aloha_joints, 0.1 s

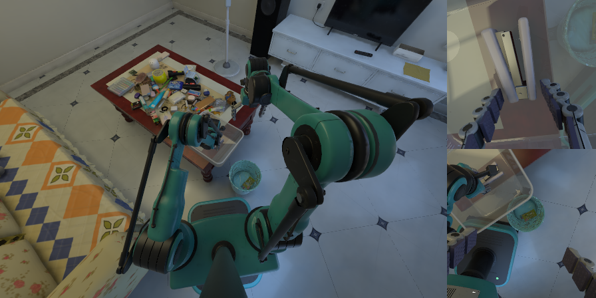R joints 2 15 118 0 90 -2, 515 -193 378, 0 0 -100, 0 -100 0, 116. L joints -21 68 154 -4 88 -22, 578 -15 29, 6 6 -100, -69 -72 -8, 57. Torso joints 10. Camera 39 -10 988, 46 -7 -88, -14 -99 0
[-0.371, 1.184, 2.689, -0.074, 1.537, -0.389, 0.49, 0.029, 0.266, 2.054, -0.001, 1.570, -0.029, 1.00, 0.010]

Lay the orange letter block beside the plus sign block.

[-0.372, 1.174, 2.685, -0.074, 1.537, -0.388, 0.49, 0.029, 0.266, 2.054, -0.001, 1.570, -0.029, 1.00, 0.010]
